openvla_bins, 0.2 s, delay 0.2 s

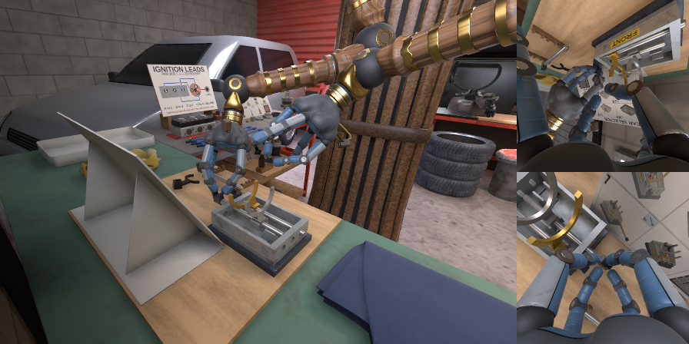R -101 43 638, -14 98 -12, -75 -2 67, 31, tips 0 -24 178, 22 -1 176, 0 26 178, -14 0 177. L 40 -42 579, -72 65 24, 59 76 -29, 15, tips 0 17 179, 146 0 158, 0 -18 179, -146 0 158. Base. Camera 395, 3 -91 -42

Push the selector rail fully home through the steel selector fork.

119 127 127 111 87 103 42 128 128 128 129 128 129 128 128 128 127 128 128 128 128 128 128 128 128 20 128 128 128 128 128 128 128 128 128 128 128 128 128 128 128
